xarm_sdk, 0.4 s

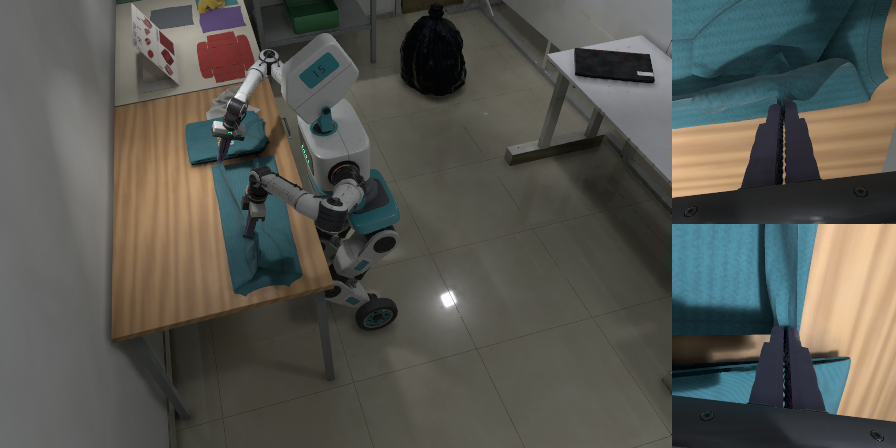R 460 -290 65, 42 -2 -91, 90 -4 42, 3. L 420 222 139, 32 -1 -95, 3 100 0, 4. Base. Camera 408 1516 1580, -15 -64 -75, -96 28 -5
right.set_servo_cartesian([459.9, -290.0, 65.4, 154.9, 0.0, 87.7])
right.set_gripper_position(19)
left.set_servo_cartesian([420.5, 222.3, 139.2, -179.8, 18.5, 178.5])
left.set_gripper_position(25)
base.move(0.0, 0.0, 0.0)

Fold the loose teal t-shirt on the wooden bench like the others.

right.set_servo_cartesian([440.0, -289.4, 50.3, 152.3, 0.2, 87.8])
right.set_gripper_position(0)
left.set_servo_cartesian([371.1, 225.2, 99.1, -179.7, 12.8, 178.5])
left.set_gripper_position(41)
base.move(0.1, 0.0, 0.0)
